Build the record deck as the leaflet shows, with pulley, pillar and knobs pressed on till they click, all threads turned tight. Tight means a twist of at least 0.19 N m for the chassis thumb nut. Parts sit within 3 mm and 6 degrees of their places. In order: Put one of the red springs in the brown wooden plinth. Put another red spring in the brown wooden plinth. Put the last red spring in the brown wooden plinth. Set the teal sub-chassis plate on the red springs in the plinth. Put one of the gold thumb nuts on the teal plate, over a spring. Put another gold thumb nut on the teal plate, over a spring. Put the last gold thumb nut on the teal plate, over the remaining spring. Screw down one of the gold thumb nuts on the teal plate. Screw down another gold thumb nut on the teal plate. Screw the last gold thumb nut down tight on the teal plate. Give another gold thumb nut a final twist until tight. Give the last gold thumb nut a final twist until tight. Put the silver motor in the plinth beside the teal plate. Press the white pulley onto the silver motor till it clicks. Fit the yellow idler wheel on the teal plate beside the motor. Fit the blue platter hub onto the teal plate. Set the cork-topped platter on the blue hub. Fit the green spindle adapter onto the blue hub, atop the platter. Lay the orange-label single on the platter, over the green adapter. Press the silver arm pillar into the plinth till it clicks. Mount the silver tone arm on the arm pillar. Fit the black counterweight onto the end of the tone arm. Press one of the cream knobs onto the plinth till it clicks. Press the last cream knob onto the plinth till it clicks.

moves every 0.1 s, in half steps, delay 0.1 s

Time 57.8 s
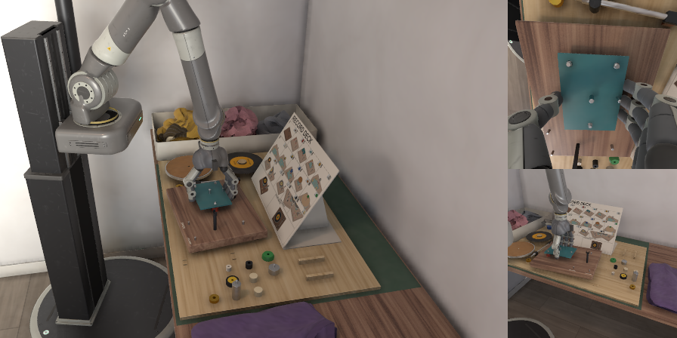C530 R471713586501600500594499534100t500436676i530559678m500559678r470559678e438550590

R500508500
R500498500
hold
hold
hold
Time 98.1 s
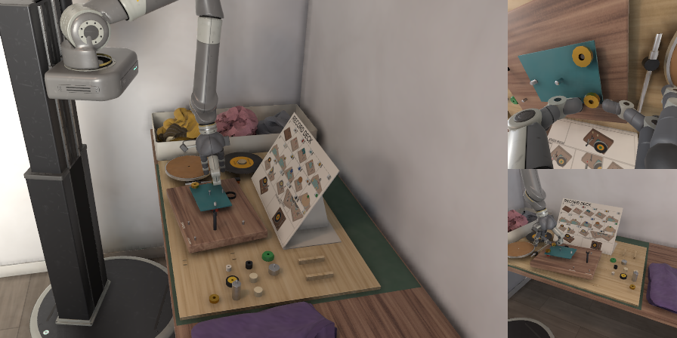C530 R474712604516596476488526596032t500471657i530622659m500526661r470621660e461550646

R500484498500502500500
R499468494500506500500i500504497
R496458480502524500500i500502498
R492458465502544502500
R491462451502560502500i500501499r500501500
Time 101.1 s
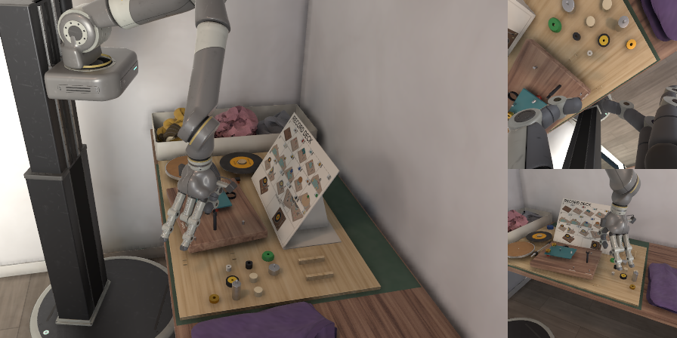C530 R471688513501600508438507422032t500471657i530622659m500526661r470625657e471553580

R515520437494580501500
R515526437494580501500e513568487
R517534439496578501500e511574485
R518542441497576503500e507582478
R518552443497572503500e501582477
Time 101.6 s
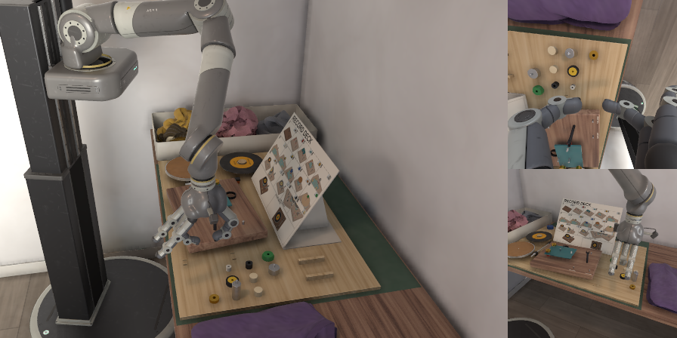C530 R475695496502600503401503487032t500471657i530622659m500526661r470625657e474573575

R518562449497566503500
R513570458497554503500
R512572469498540500500
R506566480498526500500
R504552489498514498500
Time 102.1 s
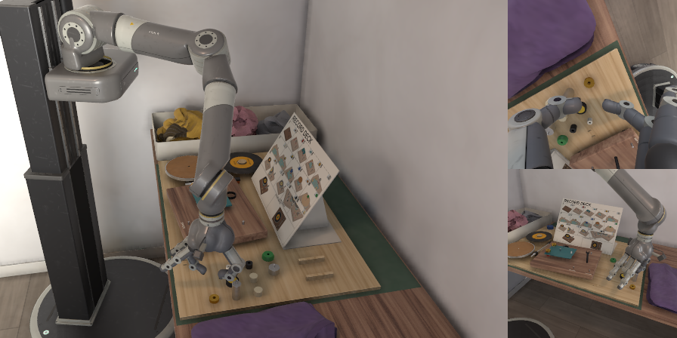C530 R479712485500600501406499535032t500471657i530622659m500526661r470625657e472591568

R503538497498506498500
R500530500
R500518498
R500508498
hold
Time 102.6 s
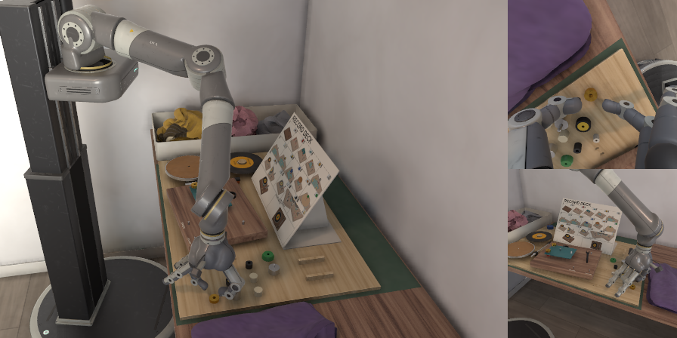C530 R479722483500600500409500541032t500471657i530622659m500526661r470625657e470599565

hold
hold
R502512500
R504524499
R502530500
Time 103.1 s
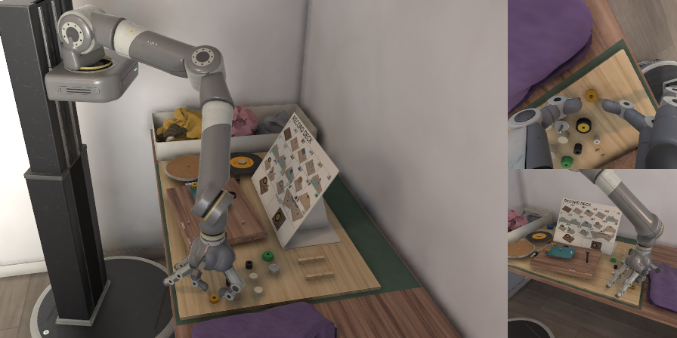C530 R480723483500600500409500541032t500471657i530622659m500526661r470625657e470600565

R500530500
R498522500
R500512500
R500504500
R500502500
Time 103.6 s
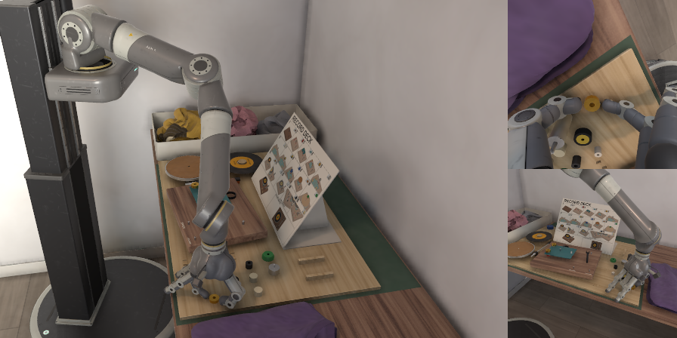C530 R480729483500600500409500541032t500471657i530622659m500526660r470625657e468605564

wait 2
Rt500505500i500502498m500495500
hold
Rm500495500
Rt500503500i500503497m500495500
Rt500499500i500503497m500498499r500499501
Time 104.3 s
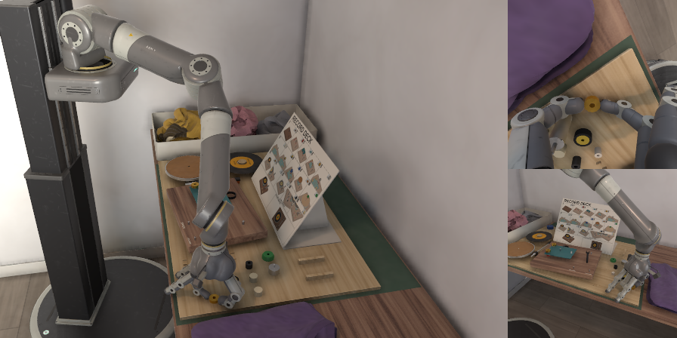C530 R480730483500600500409500541024t500475658i530621660m500522660r470625657e468605564

Rt500500499i500501499m500496498r500496503
Rt500502498i500496503m500494497r500493506
Ri500493506m500495498r500493506
Rt500504499i500492506m500494498r500492506
Ri500495504r500492506
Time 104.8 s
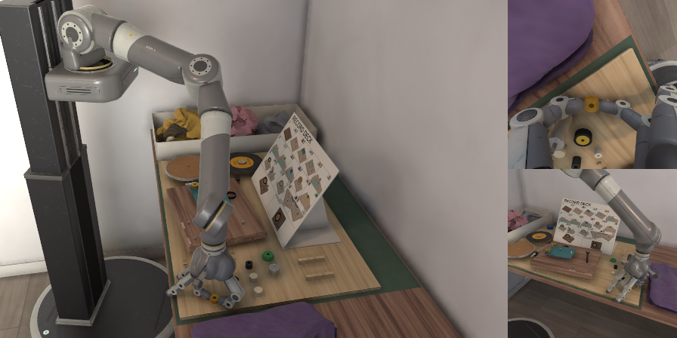C530 R480730483500600500409500541022t500475657i530615665m500520659r470620661e468605564

Rt500504499i500496503r500492506
Ri500496503m500494498r500492506
Rt500504498i500497502
hold
Rt500505498r500492506
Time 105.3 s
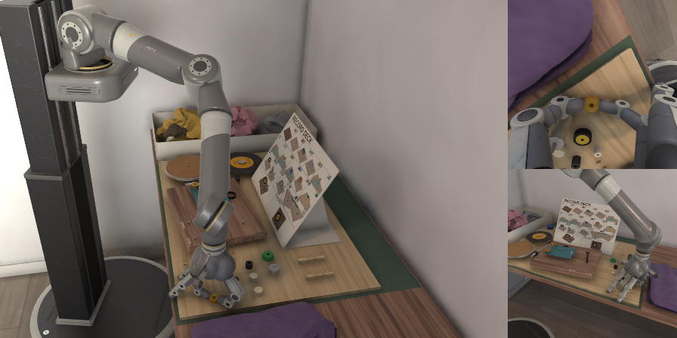C530 R480729483499600501409499541021t500475657i530608670m500520659r470616664e468605563

hold
hold
hold
R502490500
R502470500
R502448500t500504499r500493505
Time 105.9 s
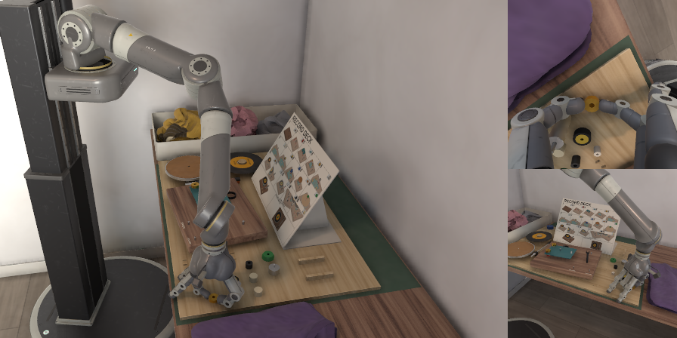C530 R480728483499600501409499541021t500476657i530606672m500520660r470611668e469602564

R500428500
R508422510500494500500e517448523
R520430526500484500500r500500499e519448539
R533440548500472500500e520448547
R545442566500460502500e520444561
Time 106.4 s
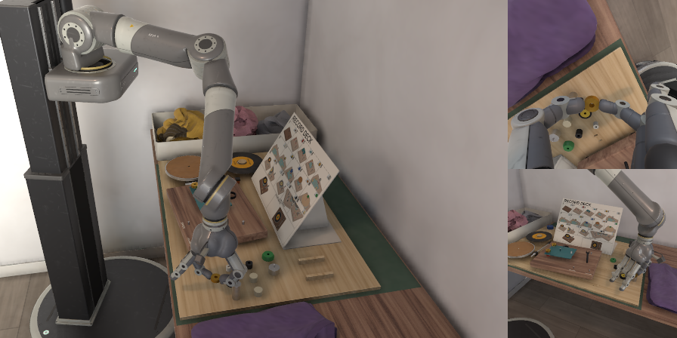C530 R482711485500600500407501536021t500476658i530605672m500520660r470606671e473591570

R548446580500450502500e517442570
R547450586500446502500e513440569
R537458592502444502500e508444572
R535456593502442500500e502438573
R522462593500440502500
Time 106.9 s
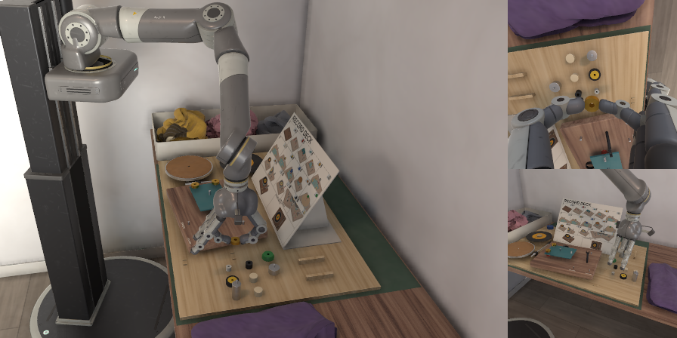C530 R494697507500600500400500490021t500476658i530605672m500520660r470602674e477574589

R515466595500440502500
R505472597502438502500
R495476597502438502500
R484482596500438500500
R474490596500438500500
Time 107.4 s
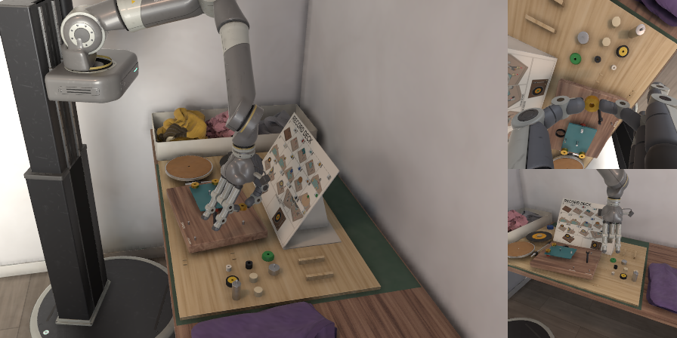C530 R496687536500600499427500432021t500476658i530605672m500520660r470602674e472553610

R464498596502438502500
R457506591502440502500e476454538
R449520585500442502500
R444536582500446502500
R446550569502454502500
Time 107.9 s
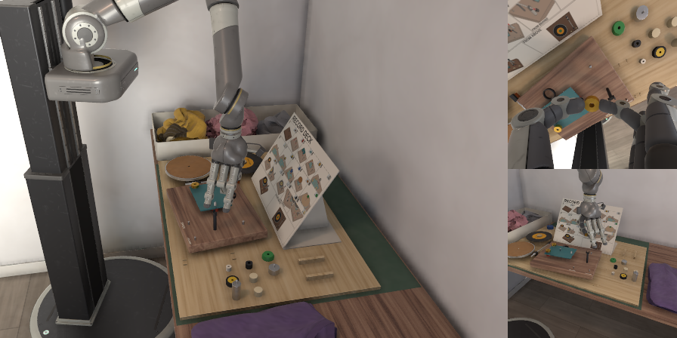C530 R485690561500600499476499403021t500476658i530605672m500520660r470602674e466541619

R456560551502466500500
R466564534500478500500
R482558520500488502500
R490546510500494502500
R497532503
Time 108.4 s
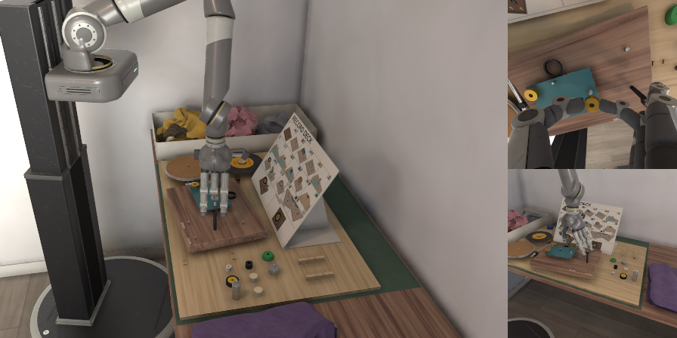C530 R475704572499600499500499400021t500476658i530605672m500520660r470602674e469547616

R498518500502498498500
R500508500
R500502500500500500500
hold
hold
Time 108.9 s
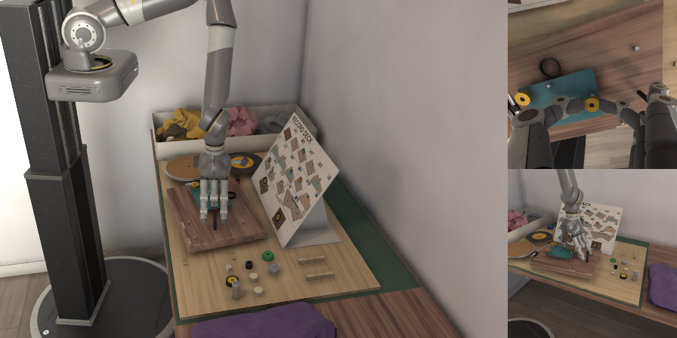C530 R475709572500600500502500400021t500476658i530605672m500520660r470602674e471551615

hold
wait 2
R500502500502500500500
R502506498506500499500
R502510498508500498500
R500512500506500499500
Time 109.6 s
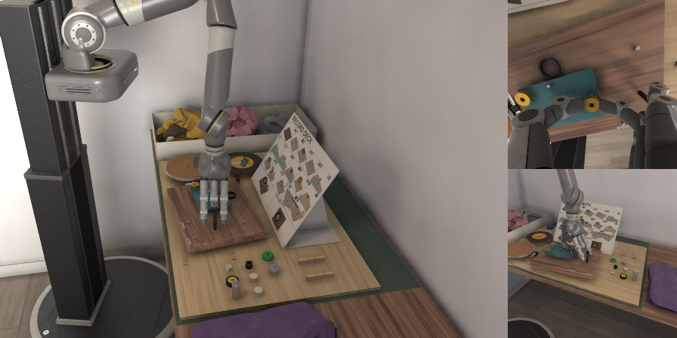C530 R475710572500600503501503400021t500476658i530605672m500520660r470602674e472552612

R500512500
R500510500
R500510500
R500508500
R500504500
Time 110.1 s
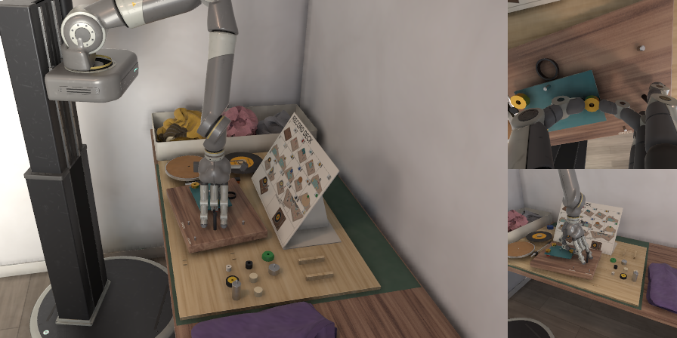C530 R475713572501600504502504400021t500476658i530605672m500520659r470602674e473555611

hold
hold
R500500500
hold
hold
hold
R500500500
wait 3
Rt500503498i500502499m500496499r500504497
Rt500501500i500501500m500499500r500501499
Rt500499500m500501500r500501500
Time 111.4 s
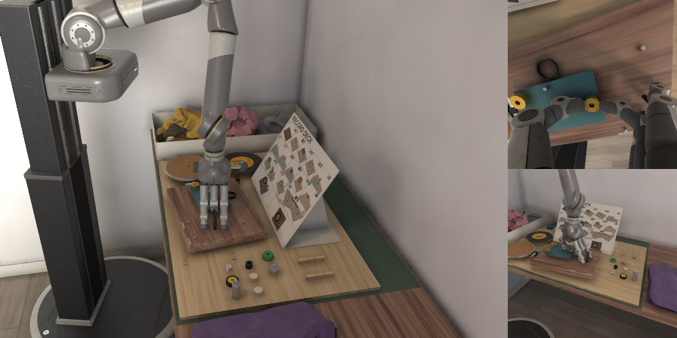C530 R475713572501600504502504400021t500476657i530606672m500520660r470601675e473554611

Rt500497500m500502500
Rt500496500m500503500
Rt500496500m500503500
Rt500498500i500505497m500503500r500506496
Ri500508495r500513491
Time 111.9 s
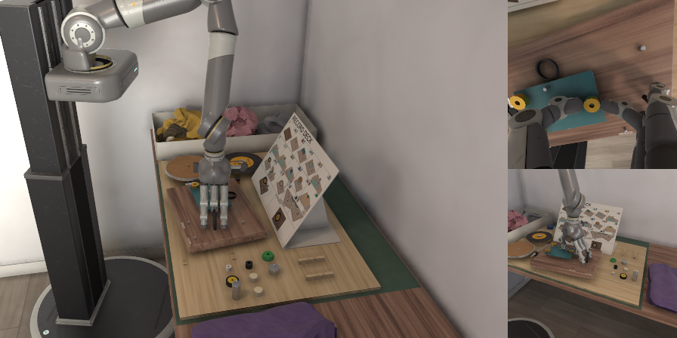C530 R475713572501600504502504400029t500472657i530606672m500524660r470603673e473555611

Ri500513490m500502500r500516489
Ri500509493r500516488
Rr500511491
R500502500i500513489
R500498500i500512490r500504497
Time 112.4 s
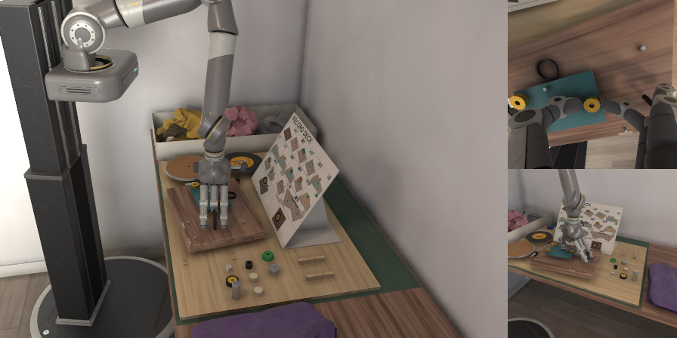C530 R475713572501600504502504400031t500471657i530613666m500526660r470622660e473555611

R500482500
R500464500500496500500i500505496
R500446500500484500500i500502498
R500438500500470500500r500501499
R500450500500450500500
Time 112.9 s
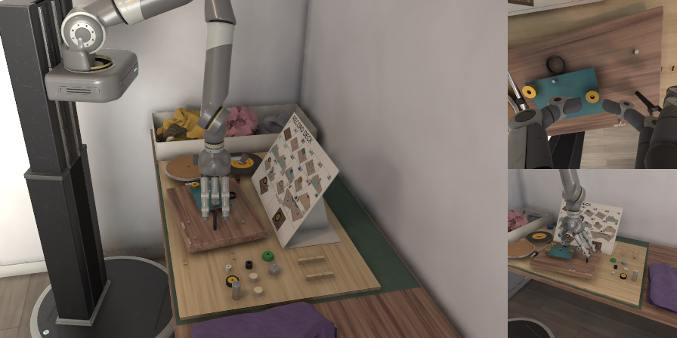C530 R475703572501600504514504401031t500471658i530624658m500526660r470623658e469544612

R500470500498436502500
R500492500498438502500r500502498
R500508500500446500500
R500518500500458500500
R500522500500470500500
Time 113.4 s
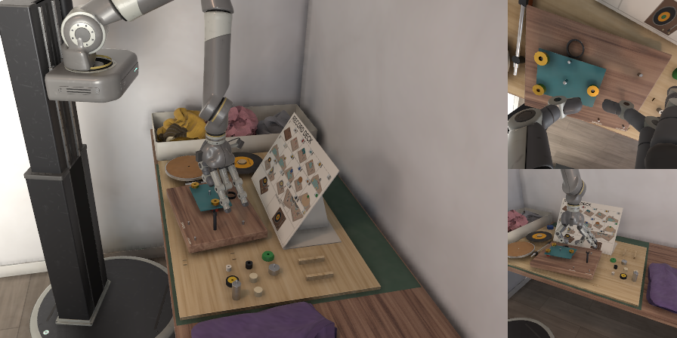C530 R475700573498600503559503420031t500471658i530624657m500526660r470623659e467540610

R500520500500484500500
R500514500500494500500r500503497
R500506500
R500502500
hold
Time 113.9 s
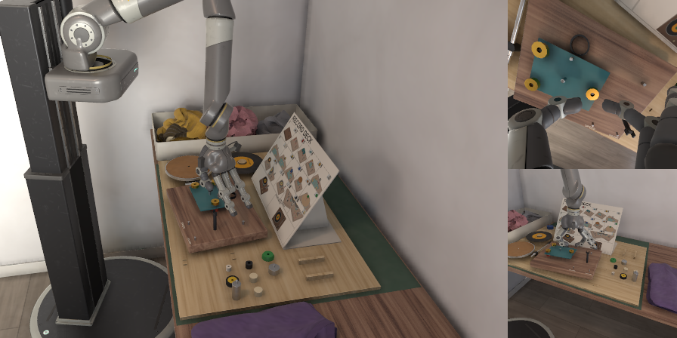C530 R475704572498600503568504427031t500471658i530624657m500526660r470622659e469543607

hold
Rt500500501m500501501
Rt500491509i500495504m500509508r500498502
Rt500474519i500484512m500530518r500488509
Rt500450519i500473517m500545518r500475516
Rt500446511i500472517m500549510r500476515
Rt500461501i500480510r500479510
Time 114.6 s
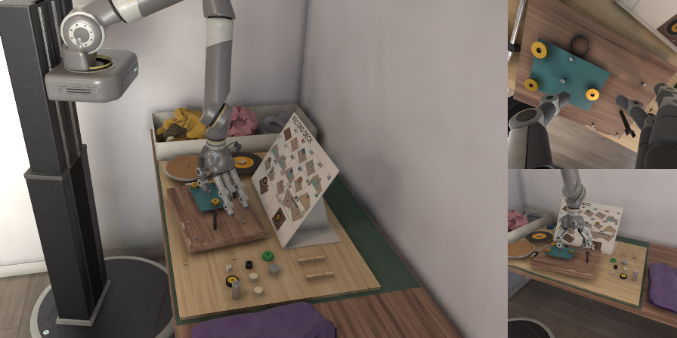C530 R475704572498600503568504426118t500429680i530601673m500570681r470602673e469543607

Rt500479496i500490505m500517498
Rm500509498r500494502
hold
R500498500500498500500t500503499i500494500m500497499r500494500
R500496500500484500500t500511500i500488500m500489500r500487500
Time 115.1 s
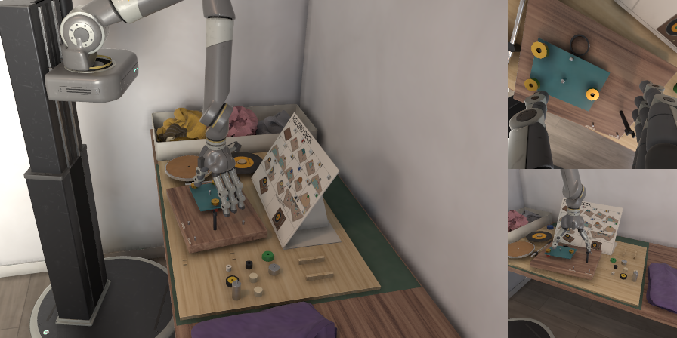C530 R475704572498600503568504427152t500409676i530589678m500588678r470589678e469543607

R500492500500470500500t500511500i500489500m500489500r500488500
R500488500500462500500t500510500i500489500m500489500r500489500
R500486500500456500500t500508500i500489500m500489500r500488500e493486497
R500488500500454498500t500507500i500489500m500489500r500488500e493486497
R500488500500454498500t500506500i500489500m500489500r500488500e492484492
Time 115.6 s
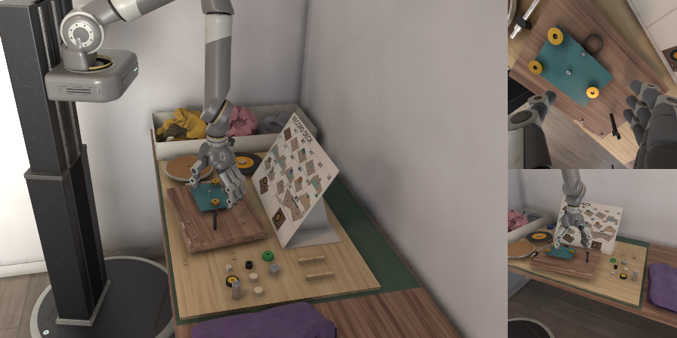C530 R475701572497600502588503453124t500423677i530572679m500571679r470571678e467540606

R498488500498456500500t500506499i500489500m500489500r500488500e491484488
R498488500500456500500t500507499i500489500m500489500r500488500e491484486
R500488500500454500500t500508499i500489500m500489500r500488500e491484486
R500490500500454500500t500509500i500489500m500489500r500488500e491486486
R500490500500454500500t500510500i500489500m500489500r500488500
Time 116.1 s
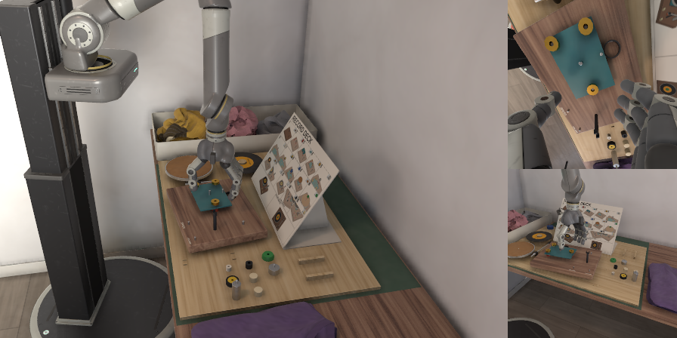C530 R475698573498600500600502499096t500434676i530554678m500553678r470551678e464535601

R500490500500454500500t500511500i500489500m500488500r500488500
R500490500500454500500t500511500i500488500m500488500r500488500
R498490500500454500500t500511500i500488500m500488500r500488500
R498492502500454500500t500510500i500488500m500487500r500488500
R498492500500456500500t500511500i500487500m500487500r500488500
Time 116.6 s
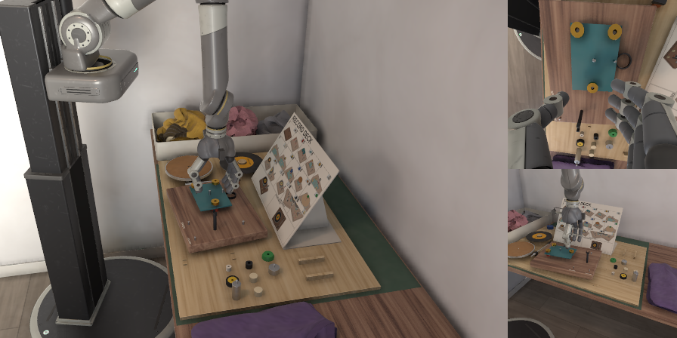C530 R475695573498600499592502539067t500447676i530539679m500538679r470535678e462532598

R500492500500454498500t500512500i500487500m500489500r500495500
R500492500500454498500t500512500i500494500r500495500
R500494500502454500500t500512500i500495500r500497500
R500494500502454500500t500513500
R502494500500454500500t500509500i500499500r500499500
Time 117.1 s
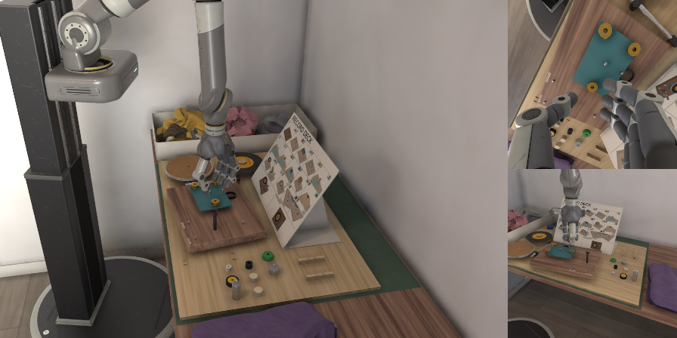C530 R475693573499600499566501575039t500463676i530526679m500525679r470526678e459528591

R500494500500454500500t500503499i500498499m500498499r500498499
R498496500500454500500t500504500i500500499m500500499r500499500
R498498500500454500500t500503499i500499499m500499499
R500500500500454500500t500506499i500498500m500498500r500498500
R500500500500454500500t500503500i500500501m500500501r500501500
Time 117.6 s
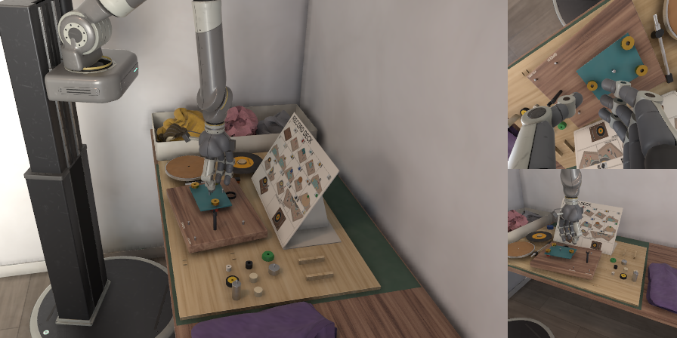C530 R475692573500600499527501596030t500471676i530524678m500524678r470524678e458527587

R500502500502454500500t500502500i500499500m500499500r500499500
R500504500502454500500i500501500m500501500r500501500
R500508500500454500500
R500512500500454500500
R498516500500456500500
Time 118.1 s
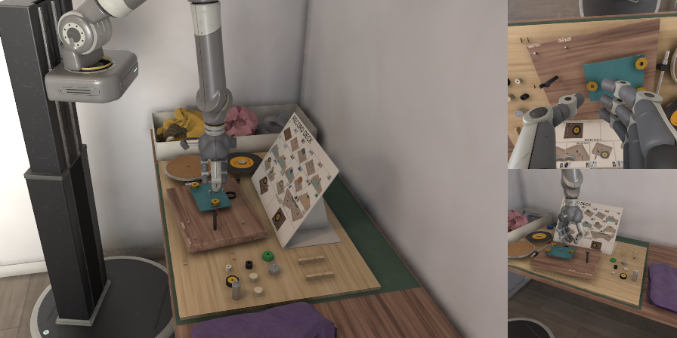C530 R475694573500600500483500598027t500473675i530524678m500524678r470524678e457527583

R500522500500458500500
R500530500500466500500
R500536500500474500500
R500530500500486500500
R500518500
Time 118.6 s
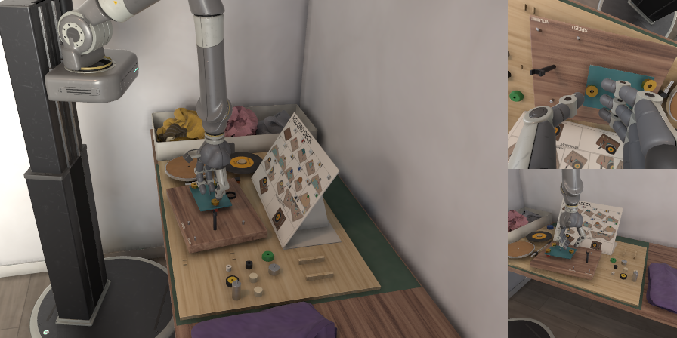C530 R475701573500600500452500588027t500473675i530524678m500524678r470524678e460534579

R500508500
R500504500500500500500
hold
hold
R500498500
hold
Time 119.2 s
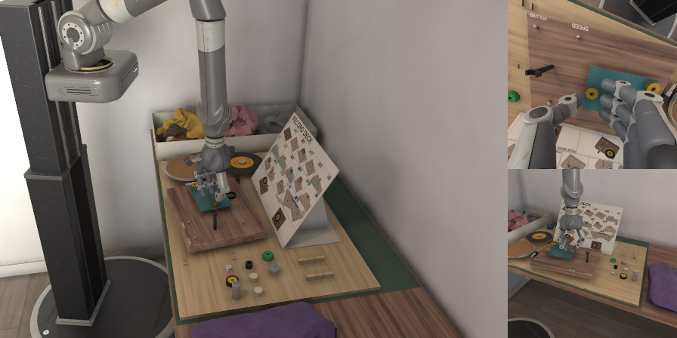C530 R475703573500600500451500587027t500473675i530524678m500524678r470524678e462536578

hold
R500502500
R500516500
R500530498
R500528498
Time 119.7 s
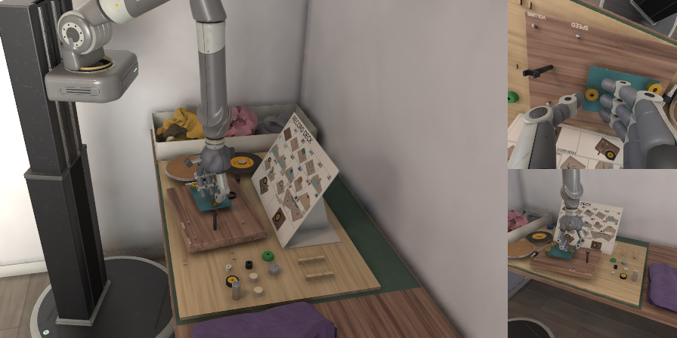C530 R475705573500600500451500587027t500473675i530524678m500524678r470524678e462537578

R502520498
R500510500
hold
hold
Rt500503500i500496500m500496500r500496500
Rt500504500
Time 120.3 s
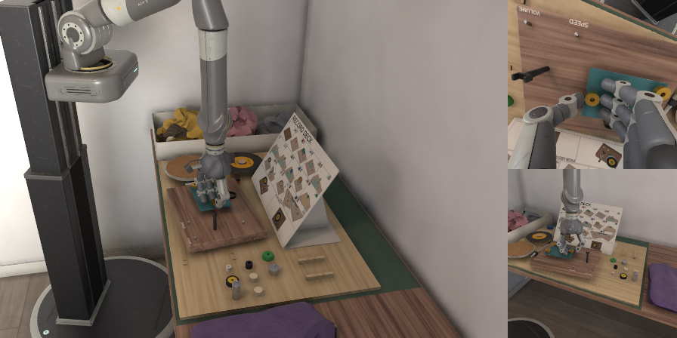C530 R475709573500600500451500587026t500474675i530524678m500524678r470524678e464542577

Rr500496500
Rt500501500i500501500m500499500r500500499
Rt500504498i500500499m500498498r500500499
Rt500506497i500499499m500496498r500499499
R500500500500508500500t500506498
R500500500500546500500t500506498i500498500m500495499r500498500
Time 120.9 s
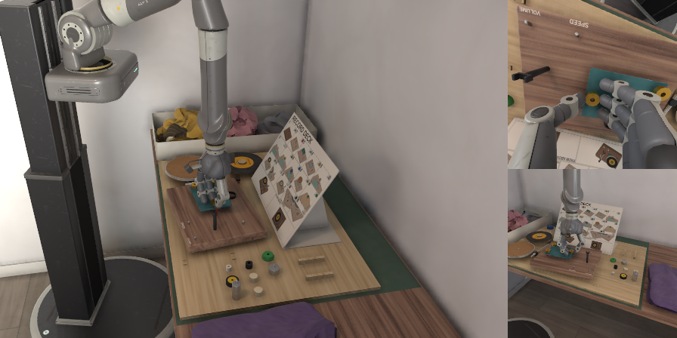C530 R475709573500600500454500589023t500476675i530520677m500523678r470520677e464542577

R500498500500588500500i500498500r500498500
R498498500500606500500
R498500502500608500500m500495499
R500500502500608500500t500505499i500499500r500499500
R500500502500608500500
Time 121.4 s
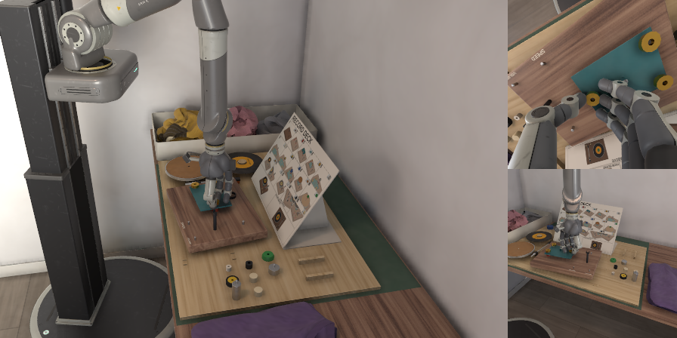C530 R475709572500600500535500594021t500477675i530519677m500522678r470518677e464542577

R500500502500610500500
R500500500500610500500i500499500m500495499r500499500
R502500500500608498500
R502500500500608498500t500506499e505500511
R502500500500608500500e508502529
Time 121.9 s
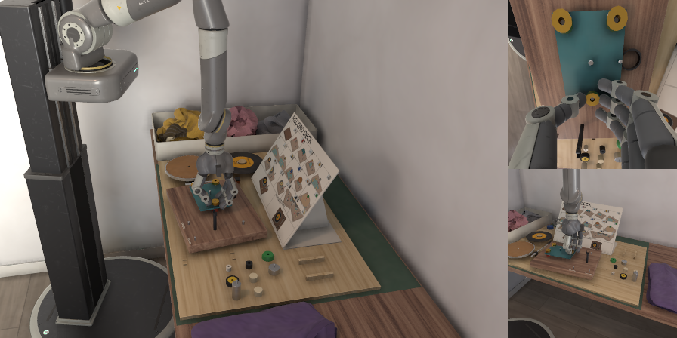C530 R475709572500600500598500518021t500477675i530518677m500522678r470517677e465542578

R502500500500622500500t500506498i500499500m500494498r500499500e513502548
R502500502500612500500m500493498
R502500500500604500500t500507498
R502500500500602500500
R502500500500600500500
